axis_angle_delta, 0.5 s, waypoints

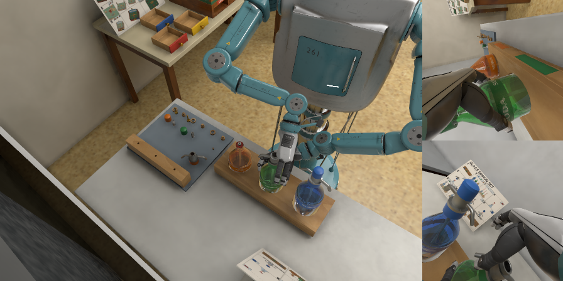R 453 14 983, 19 3 -98, 97 13 19, 85, tips 15 -3 125, 23 95 126, 6 98 126. L 416 -32 852, 81 -14 -57, 17 99 -1, 88, tips 15 7 124, 21 -96 126, 4 -95 125. Base. Camera 970 132 1896, -46 -35 -82, -50 86 -9

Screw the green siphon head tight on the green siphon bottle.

right position: -3.5 -3.0 -1.9; rotation: -0.13 0.48 0.87 15.7; gripper: 7.3; thumb: 0.0 0.3 0.1; index: 0.1 -0.9 0.0; middle: 0.0 -1.3 0.0
left position: -0.1 0.0 0.0; rotation: 0.78 0.10 0.61 0.4; gripper: 7.3; thumb: 0.0 -2.5 0.2; index: 0.0 2.2 0.1; middle: 0.0 0.9 0.0
base: -0.1 0.0 0.0
